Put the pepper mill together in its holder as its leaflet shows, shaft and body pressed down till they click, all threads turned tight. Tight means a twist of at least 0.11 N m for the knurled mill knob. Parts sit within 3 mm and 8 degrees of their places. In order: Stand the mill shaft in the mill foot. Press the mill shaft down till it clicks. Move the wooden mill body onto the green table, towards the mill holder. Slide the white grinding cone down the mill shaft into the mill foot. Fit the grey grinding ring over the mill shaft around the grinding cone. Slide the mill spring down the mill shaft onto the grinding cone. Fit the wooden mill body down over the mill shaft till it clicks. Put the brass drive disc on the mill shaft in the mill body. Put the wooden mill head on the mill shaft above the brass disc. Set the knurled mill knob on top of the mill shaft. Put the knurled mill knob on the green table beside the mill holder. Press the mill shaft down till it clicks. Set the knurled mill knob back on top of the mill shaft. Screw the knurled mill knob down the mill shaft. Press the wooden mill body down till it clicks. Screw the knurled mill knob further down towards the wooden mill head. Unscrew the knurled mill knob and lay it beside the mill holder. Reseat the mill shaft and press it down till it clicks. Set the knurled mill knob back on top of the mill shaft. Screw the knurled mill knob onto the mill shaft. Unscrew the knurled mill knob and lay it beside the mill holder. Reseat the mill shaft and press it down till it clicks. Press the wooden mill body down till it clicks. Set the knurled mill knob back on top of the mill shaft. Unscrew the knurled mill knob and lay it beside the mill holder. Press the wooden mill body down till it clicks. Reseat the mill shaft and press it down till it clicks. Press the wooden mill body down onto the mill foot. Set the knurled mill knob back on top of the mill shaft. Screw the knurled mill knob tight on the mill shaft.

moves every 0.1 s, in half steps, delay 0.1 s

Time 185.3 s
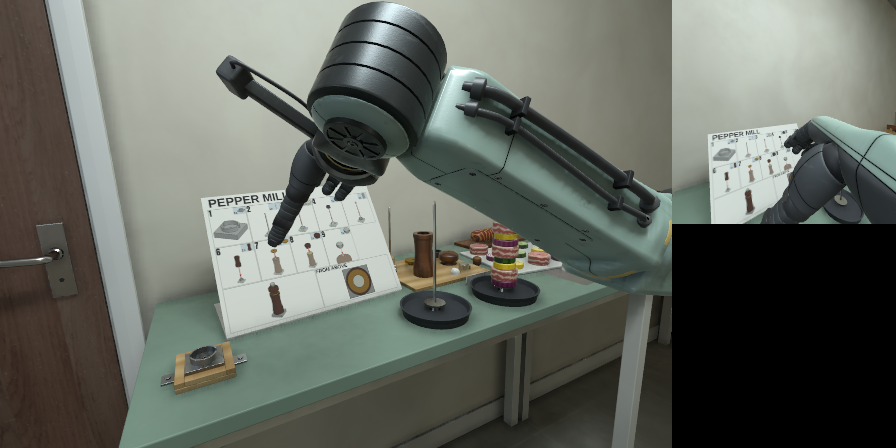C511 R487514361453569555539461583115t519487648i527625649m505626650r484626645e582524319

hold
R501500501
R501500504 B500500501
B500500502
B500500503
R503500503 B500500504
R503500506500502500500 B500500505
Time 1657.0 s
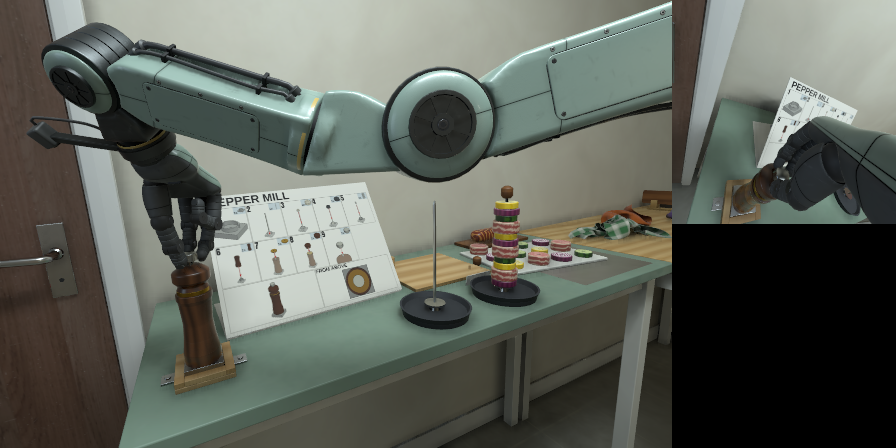C511 R440531371500600500516500599015t520539649i531574650m507573650r486551567e523494335

R502498499500496500500
hold
hold
R501496502t500515495i498491497m500493497
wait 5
Rt500514496i498492497m500494497
Rt500513497i499493498
Rt500512497m501495498
Rt500511497i499494498
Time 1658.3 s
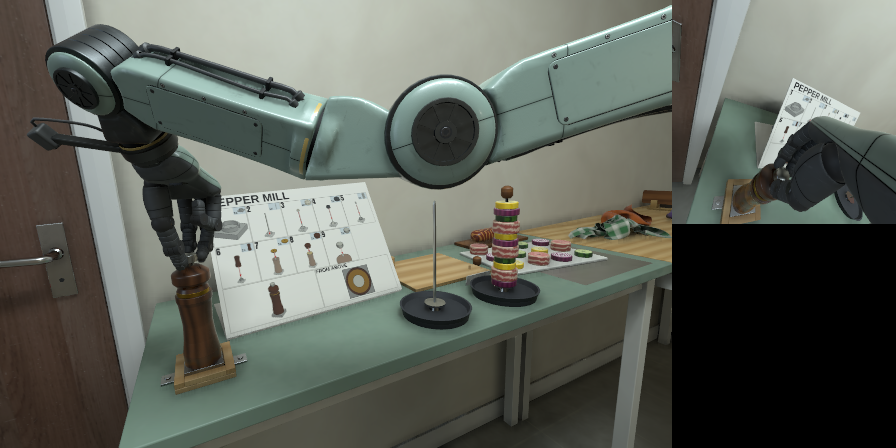C511 R440532371500600500514500599016t520539649i531573650m508573649r486551567e524496335

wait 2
Rt500509498i499495499m499496499
Rt500508498
Ri499496499m500497499
Rt500507498r500500501
hold
Rr500499502
hold
Rt500507498
Rt500506498i500497499r500500501
Rt500506499m500498499r500500502
Rt500505499
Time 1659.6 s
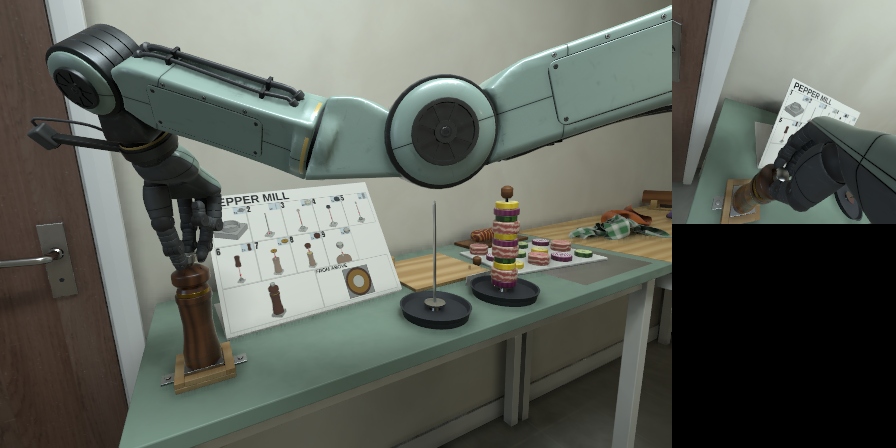C511 R440532371500600500514500599017t520538649i531574650m509574650r487551571e524496335

Rr500499502
Ri499498499r500499502
Rr500499502
hold
Rr500500501
Rr500500501
Rt500504499
Ri500498500m500498499r500500501
Rr500500502
Rm500499499
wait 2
Rt500502500i500499500m500499500
Rt500499500i500499500m500499500
Ri500501500m500501500
hold
Rt500499500i500502500m500502500
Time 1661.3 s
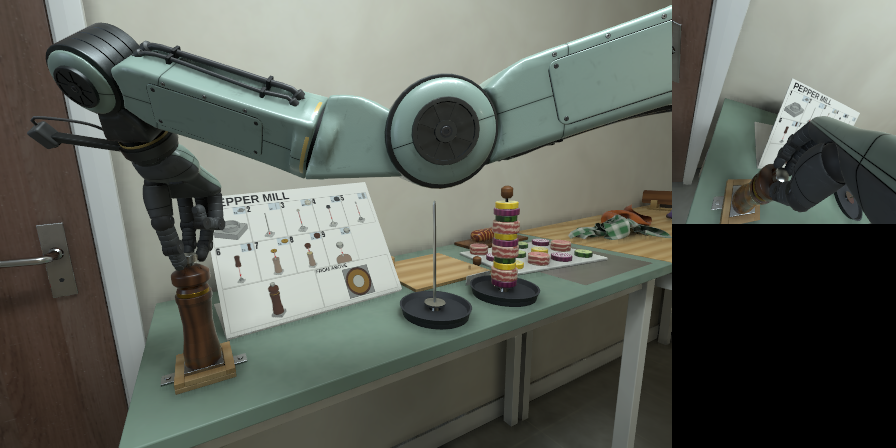C511 R440531371500600500514500599021t520536649i531575651m509575650r487549576e524496335

Ri500502500
Rt500495500i500505500m500505500
Rt500493500i500507500m500507500r500499502
Rt500493499i500507499r500499503
Rt500496499i500504499
Rr500500502
hold
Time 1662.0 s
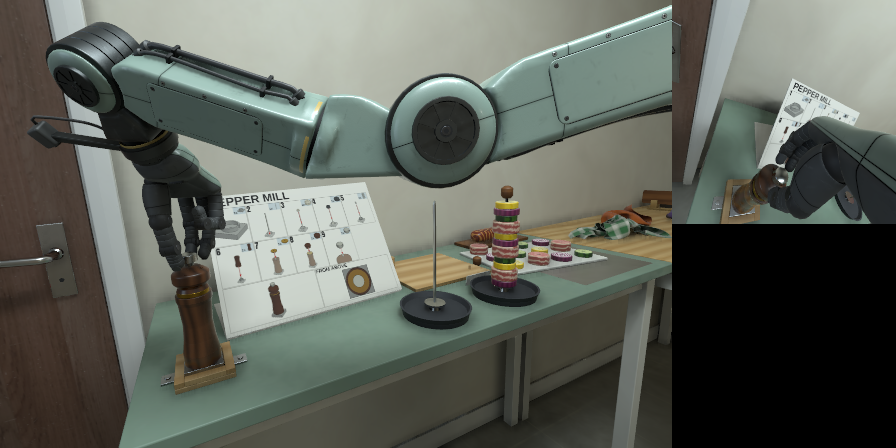C511 R441531371500600500514500599037t519528649i531584650m509583650r487548579e524496335

hold
Rt500501500
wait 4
R500500500500480500500
R500500500500460500500
R503502500500448500500
R501500502500440500500
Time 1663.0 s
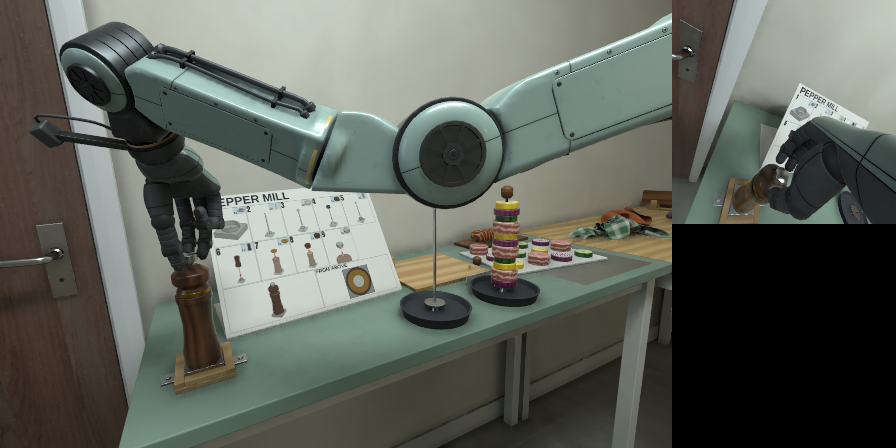C511 R440531371500600500494500600036t520529648i531584650m509583650r487549579e528507335

R501502502500438500500
R500502500498432501500
R501502502498424501500
R501502502500420500500
R501502502500418500500
